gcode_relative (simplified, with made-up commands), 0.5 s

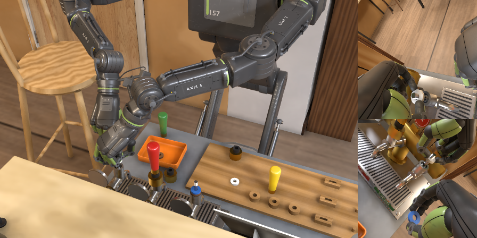R 528 -179 123, 0 0 -100, 94 34 0, 17, tips 16 30 124, 24 62 125, 6 63 126, -11 43 57, -22 41 52. L 628 -107 160, -6 5 -100, -73 67 8, 9, tips 18 -30 106, 18 -64 107, 6 -44 65, -10 -42 57, -22 -41 52. Base. Camera 1284 384 985, -69 -33 -65, -42 91 -2

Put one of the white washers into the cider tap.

T1 G91 G1 X0.0 Y0.0 Z0.0 A0.0 B0.0 C0.0 S2.7
T2 G91 G1 X0.1 Y0.0 Z-20.1 A0.0 B0.0 C0.0 S8.3
T2 M100 (thumb) -0.5 3.8 1.7
T2 M100 (index) 0.1 -2.1 0.8
